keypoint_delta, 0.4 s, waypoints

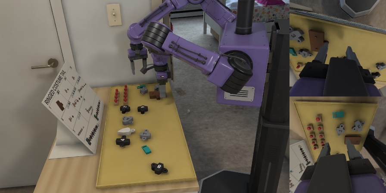R -74 568 1336, 0 100 0, 97 0 25, 54. L 37 641 1213, -1 100 1, 6 1 -100, 60. Base. Camera 1500, -4 48 88, 100 8 0

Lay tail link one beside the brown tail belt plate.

R513589514499499533500499468 L499498469500499499500501499 B500500500
